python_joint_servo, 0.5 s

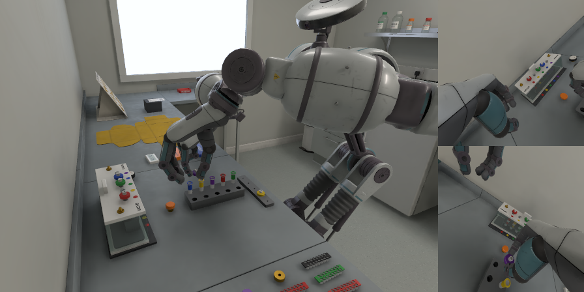R joints 108 5 -83 100 46 -89 76, 657 274 135, -1 0 -100, 96 27 -1, 11, tips 21 36 153, 23 79 155, 9 55 79. L joints 140 83 -103 110 78 -65 30, 684 489 246, 0 0 -100, -100 0 0, 26, tips 22 -35 153, 34 -81 155, 9 -81 155. Torso joints 428. Base. Camera 704 1020 544, -15 -90 -40, -99 16 1
right.servo_j([1.890, 0.088, -1.446, 1.749, 0.798, -1.557, 1.329])
right.gripper.move(0.011)
right.move_thumb(0.021, 0.036, 0.153)
right.move_index(0.023, 0.079, 0.155)
right.move_middle(0.009, 0.055, 0.079)
left.servo_j([2.445, 1.445, -1.796, 1.929, 1.355, -1.134, 0.531])
left.gripper.move(0.026)
left.move_thumb(0.022, -0.035, 0.153)
left.move_index(0.034, -0.081, 0.155)
left.move_middle(0.009, -0.081, 0.155)
torso.move(0.428)
base.move(0.000, 0.000, 0.000)

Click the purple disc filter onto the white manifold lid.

right.servo_j([1.941, 0.089, -1.399, 1.479, 0.864, -1.412, 1.103])
right.gripper.move(0.000)
right.move_thumb(0.023, 0.047, 0.150)
right.move_index(0.025, 0.067, 0.152)
left.servo_j([2.446, 1.446, -1.795, 1.929, 1.357, -1.135, 0.530])
